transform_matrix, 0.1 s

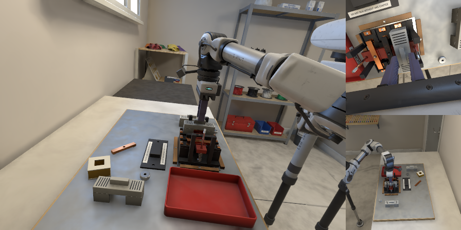R 613 -19 145, 0 0 -100, 1 -100 0, 22. Base. Camera 706 539 364, 0 -93 -38, -99 -5 10
matrix: 1.000 0.014 -0.001 0.613 0.014 -1.000 0.003 -0.019 -0.001 -0.003 -1.000 0.145; gripper: 0.022
base: 0.000 0.000 0.000

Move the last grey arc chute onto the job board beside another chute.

matrix: 1.000 0.013 0.003 0.613 0.013 -1.000 0.003 -0.020 0.003 -0.003 -1.000 0.133; gripper: 0.000
